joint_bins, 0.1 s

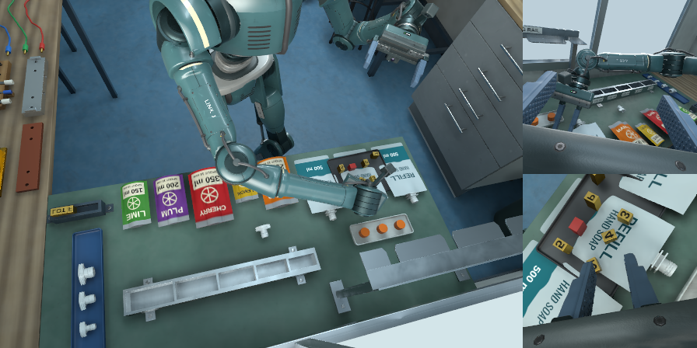R joints 69 16 -78 59 -75 70 -74, 532 11 83, -17 58 -79, 95 30 1, 32. L joints 9 30 11 135 -86 66 -26, 389 138 342, 42 -90 -7, -90 -43 2, 110. Torso joints 436. Base. Camera 572 -488 879, -28 33 -90, 65 76 8

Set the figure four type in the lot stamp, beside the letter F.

128 118 128 114 129 132 117 74 128 128 128 128 128 128 128 255 128 128 128 128
